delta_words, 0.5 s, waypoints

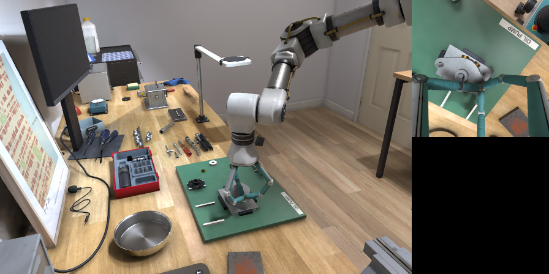R 77 569 736, 0 100 0, 31 0 -95, 8, tips 0 -8 165, 11 4 167, -9 8 167. Base. Camera 605, -2 43 90, 100 5 0

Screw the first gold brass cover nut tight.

R down 2 near 1 cw 11 open 12t500520486i469491478m523479479 B500499500
